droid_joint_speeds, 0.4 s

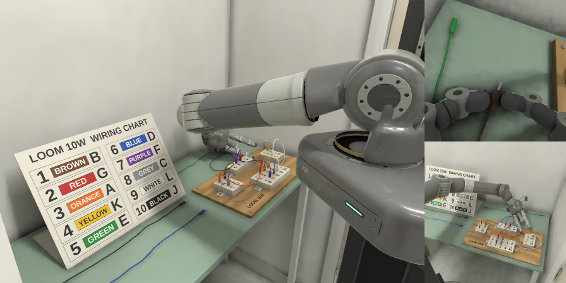R joints 48 104 -75 57 -114 -49 -29, 50 -767 11, -58 -37 -73, -69 70 18, 13, tips 0 -19 158, 30 125 157, 0 17 160, -30 127 155. Torso joints 849. Base. Camera 464 377 562, -27 -88 -38, -96 29 1

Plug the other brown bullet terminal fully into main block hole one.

[0.01, 0.01, 0.00, -0.03, 0.00, -0.01, 0.02, 0.91, 0.000, 0.000, 0.000, 0.000, 0.000, 0.000, 0.000, 0.000, 0.000, 0.000, -0.005, 0.006, -0.001, 0.000, 0.000, 0.000]
